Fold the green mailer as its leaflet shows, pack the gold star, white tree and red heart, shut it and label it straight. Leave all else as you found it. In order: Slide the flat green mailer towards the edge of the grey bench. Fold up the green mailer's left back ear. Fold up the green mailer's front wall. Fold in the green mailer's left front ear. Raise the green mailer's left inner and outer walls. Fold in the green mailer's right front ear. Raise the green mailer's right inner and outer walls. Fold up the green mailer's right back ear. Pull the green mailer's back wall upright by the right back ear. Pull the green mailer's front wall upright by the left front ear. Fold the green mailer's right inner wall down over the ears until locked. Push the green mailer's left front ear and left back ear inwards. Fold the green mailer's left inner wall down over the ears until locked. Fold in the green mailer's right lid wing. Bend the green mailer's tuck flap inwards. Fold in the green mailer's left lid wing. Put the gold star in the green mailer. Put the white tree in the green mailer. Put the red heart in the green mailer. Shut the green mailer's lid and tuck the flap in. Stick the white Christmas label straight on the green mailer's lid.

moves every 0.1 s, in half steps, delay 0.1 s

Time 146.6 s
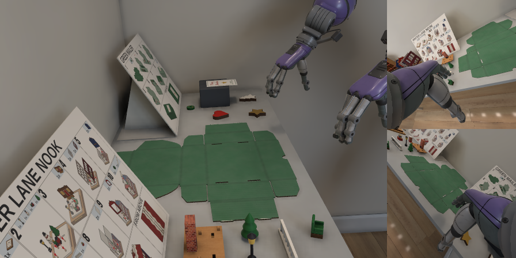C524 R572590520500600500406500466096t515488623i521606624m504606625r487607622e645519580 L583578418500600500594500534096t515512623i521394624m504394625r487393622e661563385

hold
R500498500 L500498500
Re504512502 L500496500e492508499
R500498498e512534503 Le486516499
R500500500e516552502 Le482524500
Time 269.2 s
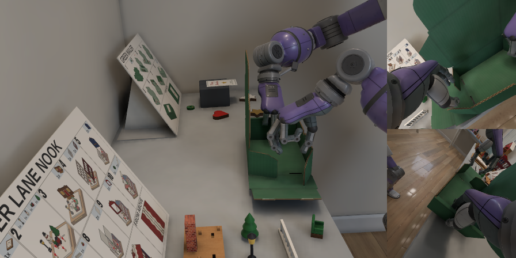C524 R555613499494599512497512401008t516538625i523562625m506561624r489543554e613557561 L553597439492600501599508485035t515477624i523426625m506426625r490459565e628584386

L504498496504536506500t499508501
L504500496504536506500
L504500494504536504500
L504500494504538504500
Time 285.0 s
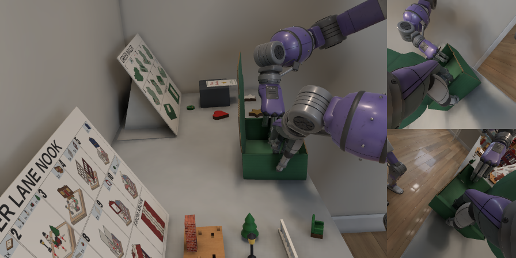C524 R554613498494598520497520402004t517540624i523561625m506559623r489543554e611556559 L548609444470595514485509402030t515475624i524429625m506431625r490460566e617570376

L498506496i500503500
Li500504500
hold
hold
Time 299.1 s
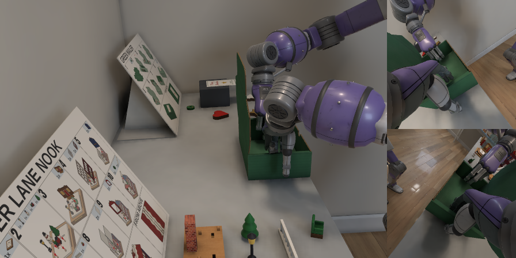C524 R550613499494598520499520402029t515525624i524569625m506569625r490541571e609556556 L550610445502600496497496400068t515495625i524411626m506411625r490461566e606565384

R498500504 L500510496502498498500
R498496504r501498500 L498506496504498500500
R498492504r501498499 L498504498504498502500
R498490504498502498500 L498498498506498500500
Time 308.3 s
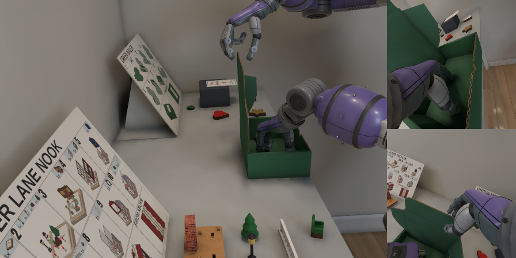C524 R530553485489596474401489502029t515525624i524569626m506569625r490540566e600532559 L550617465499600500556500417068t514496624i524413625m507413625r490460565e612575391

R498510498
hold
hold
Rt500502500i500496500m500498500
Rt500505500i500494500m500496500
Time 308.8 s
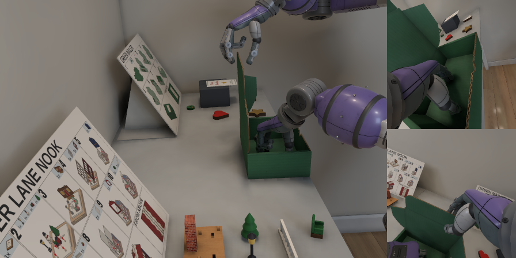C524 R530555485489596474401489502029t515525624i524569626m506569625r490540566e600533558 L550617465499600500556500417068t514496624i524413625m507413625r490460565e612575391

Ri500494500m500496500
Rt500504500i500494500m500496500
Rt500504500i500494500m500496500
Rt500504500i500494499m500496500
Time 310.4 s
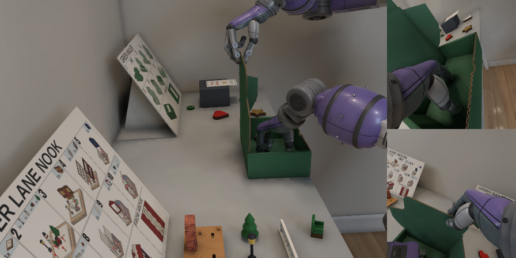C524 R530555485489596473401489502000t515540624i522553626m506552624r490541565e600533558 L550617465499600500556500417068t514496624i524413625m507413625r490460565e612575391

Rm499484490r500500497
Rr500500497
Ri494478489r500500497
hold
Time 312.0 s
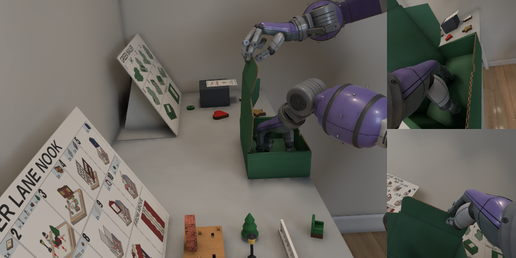C524 R537556485436573476425434504000t516541623i524553626m506552624r489543556e613547566 L550617465499600500556500417068t514495624i524413625m506413625r490460565e612574390

R510530500502500540500
R506532500504500538500t503534480e528544496
R504534500504500538500e524538492
R504534500502500538500e522538488
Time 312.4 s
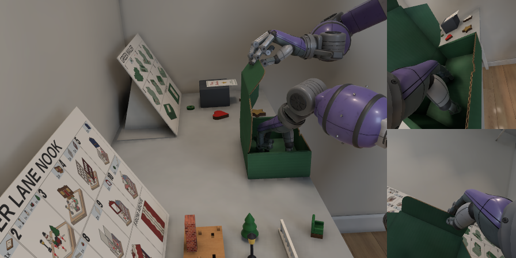C524 R540558485417551476447415503000t516542623i524553626m506553624r489543556e619557567 L550617465499600500556500417068t514495624i524413625m506413625r490460565e612574390

R504534500502500538500e518538484
R502536500502500538500e512536482
R500534500504500536500
R498526498502500522500t503533481i493475487
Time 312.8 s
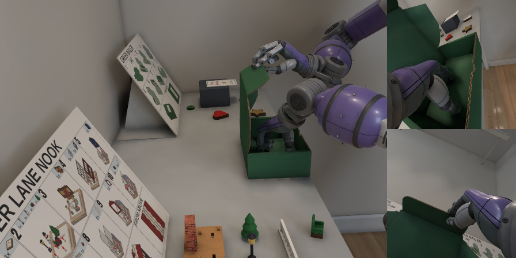C524 R542562485406526477473404502000t516542623i524553626m506553624r489543556e623564564 L550617465499600500556500417068t514495624i524413625m506413625r490460565e612574390

hold
hold
hold
R498518500502504498500t501518493i497487495m499491495
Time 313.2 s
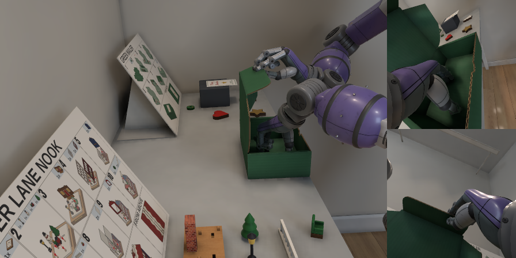C524 R542563485404516477483401502000t515542623i524553626m506553624r489543556e624566562 L550617465499600500556500417068t514495624i524413625m507413625r490460565e612574390

R500528498504508498500t501500500i501500500m500499500
R500534498502510488500t500499500i500501500m500501500
R498532498502512476500t500499500i500501500m501501500
R496530498502510468500t500498499i499501499m500501499
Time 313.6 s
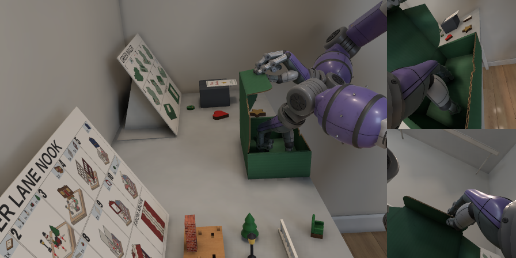C524 R543567484404518481481402501000t515540624i524555627m506556625r489543556e624568561 L550617465499600500556500417068t514495624i524413625m507413625r490460565e612574390

R494532498504510466500t500497500i499501499m500500499
R492530500504510468500t500491500i499511499m500506499r500498504
R492530500504510468500t500484500i499516498m500511498r501497506e490498492
R490528500504510468500t500485500i499514497m500510498r501497507e486496492
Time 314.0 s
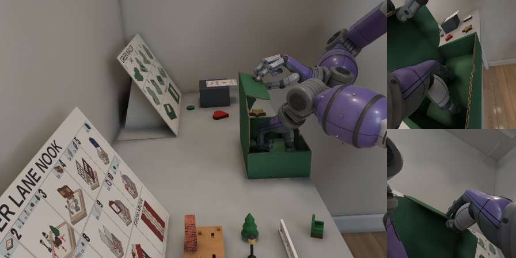C524 R543572484408538488462408502012t515535624i524561626m506564626r489543556e624569560 L550617465499600500556500417068t514495624i524413625m507413625r490460565e612574390

R490526500504508468500t500493501i500504499m499505498r500499506e484496490
R490526500504508470500t500500501i501498501m499499499r500500504e486500488
R492522500504508478500i501496501m499494499e488500488
R502504500502502492500i500496500m499492499r500500501
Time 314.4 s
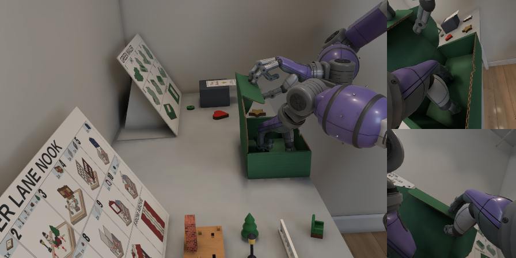C524 R543576484417555494444417502038t515523624i523573625m506579625r490540565e622569558 L550617465499600500556500417068t514495624i524413625m507413625r490460565e612574390

R512482502498496506500i500495500m500492500r500500501
R514468504494492510500m500493500
R508460504494490508500i500499500m500494500
R500456502494492502500m500495500
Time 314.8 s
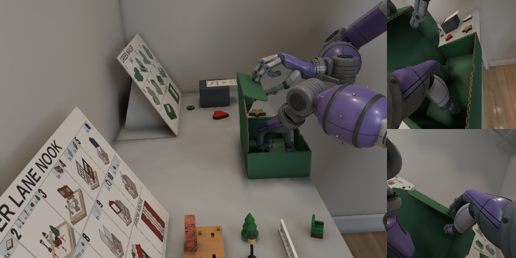C524 R545572484416554492446416502030t515524625i524568625m506571625r490540566e623568560 L550617465499600500556500417068t514495624i524413625m507413625r490460565e612574390

R500454502494494496500i500501500m500498500e490474516
R514466500496496494500e494478516
R532482500m500502501
R538494500 L502516496
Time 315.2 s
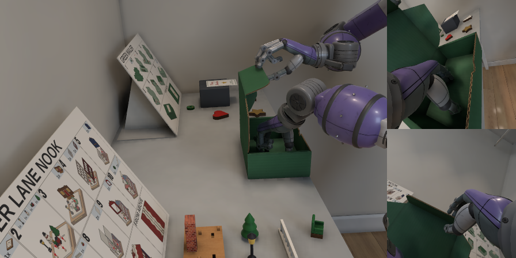C524 R547563484417554486445417503028t515525625i524568625m506567625r490540566e622563563 L550617465499600500556500417068t514495624i524413625m507413625r490460565e612574390

R536500500500498500500 L500508496
R526502498 L498502496
R516502498500500500500 L498496498
R508500498 L498496498
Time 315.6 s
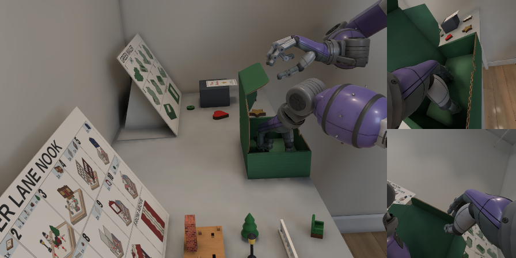C524 R554562484418555485444417502029t515525625i524569625m506569626r490540566e625564565 L549617465500600500556500417067t515495625i524412625m507412625r490460565e612574390

Lt500501500i500499500m500499500r500500501
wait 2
L500500500
R500502500
L502498500
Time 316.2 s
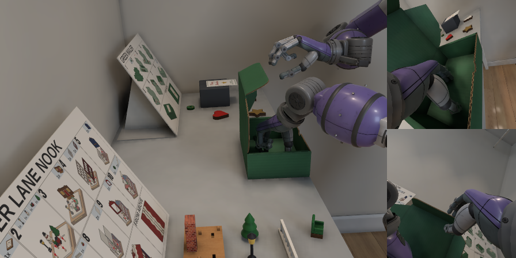C524 R555562484418555485444417503029t515525625i524569625m506569626r490540566e625565564 L549616465500600500556500417069t515495625i524411625m507411625r490460566e612574390

R502502500
hold
R500502500
hold
R500504500502498498500t500498500i500502500m500502500 L500496500t500499500i500503500m500503500
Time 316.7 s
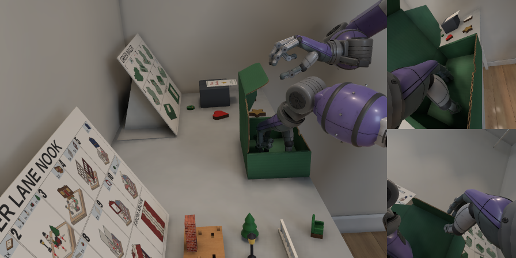C524 R555563484418555485444417503029t515525625i524569625m506569626r490540566e625565564 L549616465500600500556500417069t515495625i524411625m507411625r490460566e612574390

R500516500508490490500t500492500i500508500m500508500 L506474502t500494500i500509500m500508500
R498530498514480480500t500487500i500513500m500513500 L510448504t500490500i500512500m500512500
R496538498518476474500t500484500i500516500m500516500 L512434506500502500500t500490500i500512500m500512500
R494540498518476474500t500487500i500513500m500512500e494454528 L514436504t500490500i500512500m500512500
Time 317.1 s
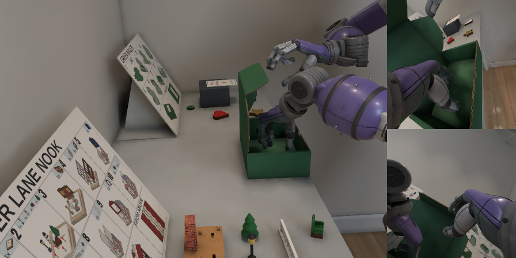C524 R555567483425563482437423492049t515515625i524579626m506579626r490540566e626562567 L551609465500600500556500417052t515488625i524421625m507421625r490460566e611572389

R492542498518474474500 L520438498502502500500t500491500i500505500m500505500
R492540496518474474500 L526446490504500498500t500491500i500504500m500505500
R494538496518476472500 L536464476506498498500t500497499i500503499m500503499
R492538496518476472500 L546484462508498496500t500499500i500502500m500502500
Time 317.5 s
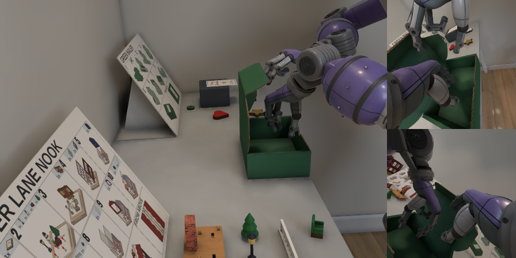C524 R554576483441578479428438470069t515505625i524589626m506588626r490540566e624553572 L555596464500600502555502417032t515477625i524430625m507429625r490460566e609569386

R490540494518474474500 L550496454508498496500t500497499m500501500
R490540494518474474500 L548496450510496496500t501493499i500502500m500503500r500500499
R490540496518476472500 L542494442512496494500t500498500i500501500m500501500r500500501
R490540496518476472500 L534492432516494492500t500501500i500499500
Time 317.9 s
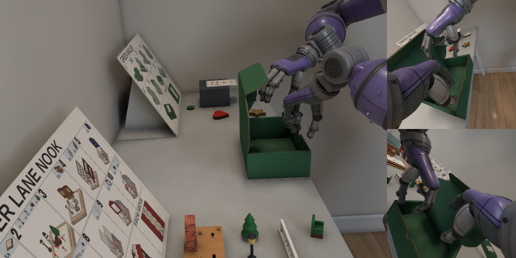C524 R553585482461590482425457450069t515505625i524589626m506588626r490540566e620546573 L565595455502600509558506418025t515473624i524432625m507432625r490460565e618570375

R490542494518474472500 L508488420522492492500i500499500r500500501
R490542494518474474500e456458478 L478486414526490490500m500499500
R488540494516476474500 L448486418526490488500
R488540494518476474500 L430486424526488488500
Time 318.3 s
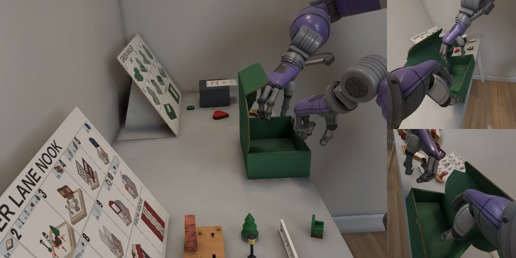C524 R552594481482598489430479432069t515505625i524589626m506588626r490540566e612538569 L565592439507597525563515424028t515475624i524431625m507432625r490460567e630566362

R490544494516478474500 L420484432528486488500
R492548494514480478500 L416484436528486488500
R496552496508488486500 L414486448526488488500
R500554500 L414488462524488488500
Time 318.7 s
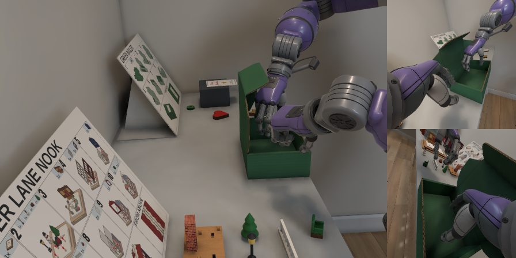C524 R550603480499600498439498421069t515505625i524589626m506588626r490540566e603533562 L549588425512589544571523434028t515475624i524431625m507431625r490460567e628564361

R502554502 L420488482520488490500
R500550500e496520488 L426488496518490492500
R500540500 L430490512520490492500
R500528500 L440494524520490492500
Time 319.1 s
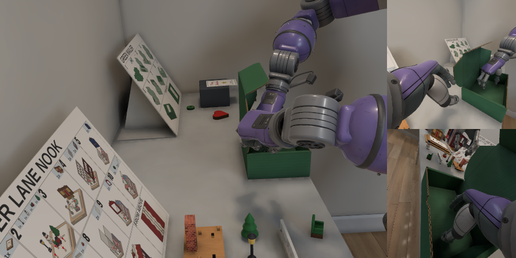C524 R550614480500600499440499420069t515505625i524589626m506588626r490540566e601537558 L532585423515579559578527443028t515475624i524431625m507431625r490460567e616564370

R502518500 L462504532514492494500
R504514502 L484514532506494496500
R506518502502500500500m500501500 L498522528
R508522504 L502526522
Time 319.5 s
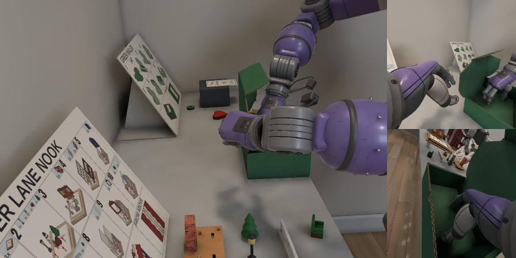C524 R550617480500600499440499420069t515505625i524589626m506588625r490540566e601539558 L526586429515573566581529450028t515475624i524431625m507431625r490460567e609564378

Rm501502500 L504526524
Rt501501500 L504524522
L502516514
R506522504
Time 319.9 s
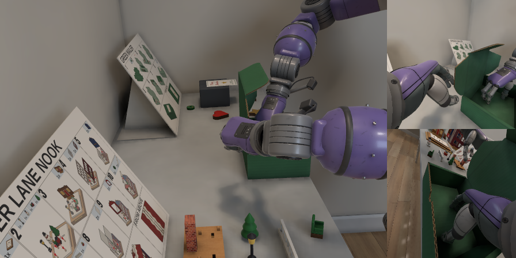C524 R550617480500600500440500420069t514505624i524589626m506589625r490540566e601539557 L527591434515573566582529450028t515475624i524431625m507431625r490460567e610567380

Ri500499500
hold
Rt502501500
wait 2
L496500500
Rt503501501m501500502
hold
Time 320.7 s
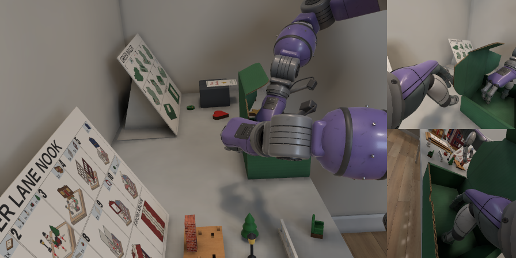C524 R550617480499600499440499420070t514504624i524589625m506589625r490540566e601539557 L527591434515573566582529450028t515475624i524431625m507431625r490460567e610567381

Rt503502501
hold
Rm500501501 L506500498502500502500
L522502492504500504500
L536504490504500508500
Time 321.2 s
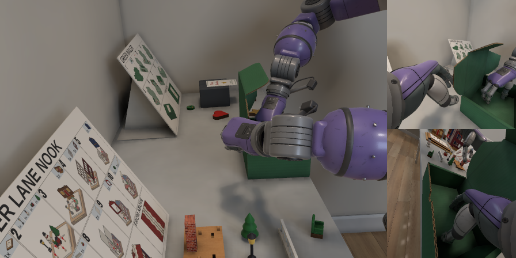C524 R550617480499600499440499420069t515504624i524589626m507589625r490540566e601539558 L527591434514573567581530450028t515475624i524431625m507431625r490460567e611567380

L540506492506498514500e552526470
Rt503502501 L540508500508498518500
L540512508510500522500
L538512514510498526500
